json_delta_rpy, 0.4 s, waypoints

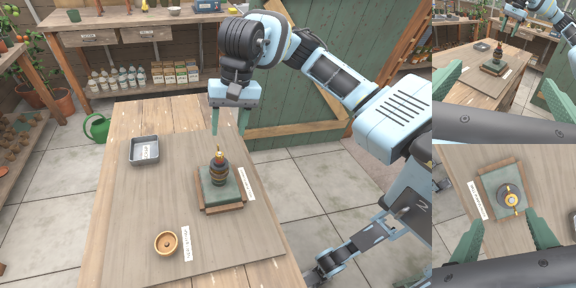R 471 -421 247, 15 12 -98, 93 -34 10, 58. L 413 92 293, 15 -99 -7, -99 -15 0, 110. Base. Camera 677 -74 604, -31 -63 -71, -90 44 1

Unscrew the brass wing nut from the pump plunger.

{"right": {"position": {"x": 20.3, "y": 2.0, "z": -20.9}, "rotation": {"roll": -5.8, "pitch": 8.3, "yaw": 3.9}}, "left": {"position": {"x": 0.1, "y": 0.1, "z": 0.0}}}
